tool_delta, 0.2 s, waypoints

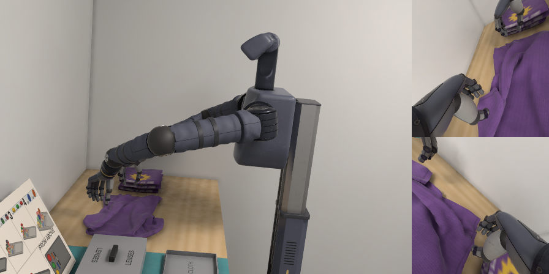R -273 660 1982, 0 100 0, -100 0 -10, 33, tips 15 23 124, 21 71 125, 4 71 125, -13 71 122, -27 73 109. L -331 646 1702, 0 100 0, 62 0 -79, 34, tips 15 -22 124, 21 -71 126, 4 -71 126, -12 -72 121, -27 -73 109. Base. Camera 1536, 2 21 98, 100 -9 0

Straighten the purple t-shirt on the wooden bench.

R497524510499499505500t499499500i500501500m500500500r500500500l500500500 L477479514501500504501t500501500i500500500m500500500r499500501l500500500 B500500500
